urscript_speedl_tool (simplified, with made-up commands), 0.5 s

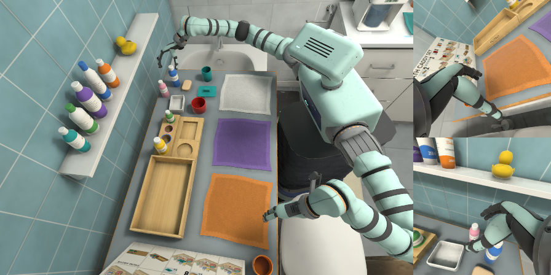R -264 707 800, -16 80 -58, -97 -1 25, 68, tips 13 -1 104, 18 79 106, 3 79 105. L 152 750 131, 0 100 0, 98 0 18, 81, tips 13 10 103, 18 -89 104, 3 -89 105. Base. Camera 1693, -10 86 49, 99 11 0

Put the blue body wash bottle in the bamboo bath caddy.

right: speedl(in_tool([-0.125, 0.028, -0.055, 0.01, -0.03, 0.00]), a=5)
right: rq_move(39)
right: set_thumb([0.000, 0.000, 0.000])
right: set_index([0.000, 0.000, 0.000])
right: set_middle([0.000, 0.000, 0.000])
left: speedl(in_tool([0.001, 0.000, 0.000, 0.00, 0.00, 0.00]), a=5)
left: rq_move(0)
left: set_thumb([0.000, 0.000, 0.000])
left: set_index([0.000, 0.000, 0.000])
left: set_middle([0.000, 0.000, 0.000])
set_base([0.000, 0.000, 0.000])
